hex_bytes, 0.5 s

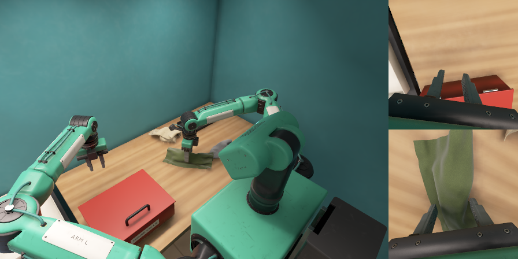R -1 799 835, 0 100 1, 22 0 98, 64. L -374 698 648, 1 100 1, 91 -1 41, 35. Base. Camera 841, 2 61 79, 100 -3 0

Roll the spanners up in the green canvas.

75F81F634800801B2C829800800800800800800AF1800800800
